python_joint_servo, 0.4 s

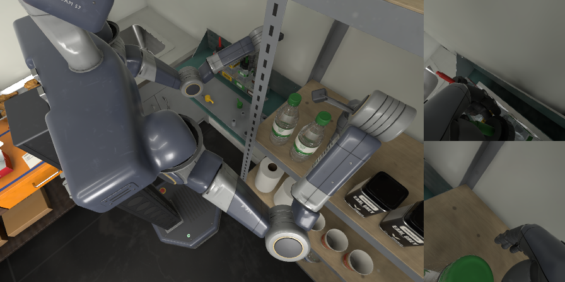R joints 63 69 -42 94 70 -99 -6, 493 -357 1230, 0 0 -100, 94 34 0, 96, tips 15 -12 123, 21 106 124, 4 106 125, -13 107 122, -28 104 102. L joints -18 53 1 55 -39 -106 81, 609 160 1043, 0 0 -100, -25 -97 0, 47, tips 15 -16 125, 24 -78 126, 6 -78 125, -9 -40 66, -21 -39 59. Torso joints 716. Base. Camera 59 -432 1744, 23 43 -87, 82 -57 -7
right.servo_j([1.101, 1.211, -0.731, 1.641, 1.217, -1.735, -0.112])
right.gripper.move(0.096)
right.move_thumb(0.015, -0.012, 0.123)
right.move_index(0.021, 0.106, 0.124)
right.move_middle(0.004, 0.106, 0.125)
right.move_ring(-0.013, 0.107, 0.122)
right.move_little(-0.028, 0.104, 0.102)
left.servo_j([-0.315, 0.923, 0.012, 0.965, -0.682, -1.849, 1.418])
left.gripper.move(0.047)
left.move_thumb(0.015, -0.016, 0.125)
left.move_index(0.024, -0.078, 0.126)
left.move_middle(0.006, -0.078, 0.125)
left.move_ring(-0.009, -0.040, 0.066)
left.move_little(-0.021, -0.039, 0.059)
torso.move(0.716)
base.move(0.000, 0.000, 0.000)

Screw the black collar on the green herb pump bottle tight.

left.servo_j([-0.313, 0.913, 0.009, 0.982, -0.679, -1.845, 1.400])
left.gripper.move(0.041)
left.move_thumb(0.015, -0.021, 0.125)
left.move_index(0.024, -0.072, 0.126)
left.move_middle(0.006, -0.073, 0.125)
left.move_ring(-0.009, -0.040, 0.065)
left.move_little(-0.021, -0.040, 0.059)
